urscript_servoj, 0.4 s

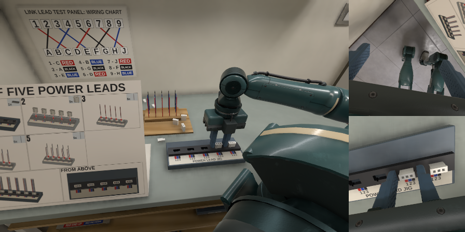R joints 94 106 -87 136 94 -95 66, 251 -402 51, 0 0 -100, -59 -80 0, 31. L joints 140 38 -120 85 -53 98 -141, 460 233 269, 0 0 -100, 0 -100 0, 110. Torso joints 258. Base. Head -43 35. Camera 94 -60 403, 60 -55 -58, -68 -73 0
servoj([1.6327, 1.8556, -1.5156, 2.3656, 1.6469, -1.6649, 1.1486]) # right
rq_move(183) # right
servoj([2.4415, 0.6655, -2.0875, 1.4791, -0.9301, 1.7181, -2.4569]) # left
rq_move(0) # left
set_torso([0.258])
set_base([0.000, 0.000, 0.0000])
set_head([-0.7456, 0.6132])

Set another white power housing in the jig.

servoj([1.6517, 1.8304, -1.4643, 2.3454, 1.6845, -1.7167, 1.1225]) # right
servoj([2.4408, 0.6648, -2.0877, 1.4780, -0.9301, 1.7180, -2.4573]) # left
set_base([0.000, 0.000, -0.0001])
